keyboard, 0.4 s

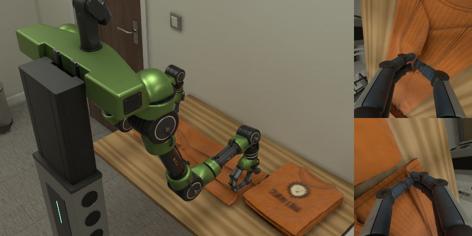R 244 1271 1294, -44 80 -41, -79 -56 -25, 0, tips 0 -6 145, 12 3 146, -12 6 148. L -30 1223 1727, -22 89 -40, 43 46 78, 0, tips 0 5 146, 12 -4 147, -12 -3 146. Base. Camera 2109, 0 58 82, 100 0 0

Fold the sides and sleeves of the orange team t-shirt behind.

R> d6 f9 w5 k1 j1 L> d14 f25 w11 k3 j2
